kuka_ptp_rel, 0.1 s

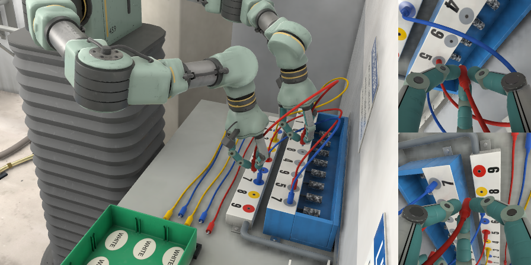R joints 86 44 -95 103 -129 85 77, 553 -208 182, 25 9 -96, -75 65 -13, 12, tips 0 -13 146, 13 8 147, -13 6 146. L joints 87 -8 -92 49 -134 94 96, 645 -86 206, 29 1 -96, 42 90 14, 12, tips 0 13 146, 13 -7 147, -12 -6 146. Torso joints 463. Base. Camera 674 -996 730, -27 81 -52, 94 33 4

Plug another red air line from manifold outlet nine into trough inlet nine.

R: PTP_REL {A1 -2.35, A2 -0.43, A3 -0.13, A4 -1.05, A5 -1.35, A6 -1.85, A7 0.75}
R: GRIP(8.9)
L: PTP_REL {A1 -1.38, A2 -0.36, A3 -0.29, A4 -0.79, A5 -0.44, A6 -1.31, A7 0.49}
L: GRIP(0.0)
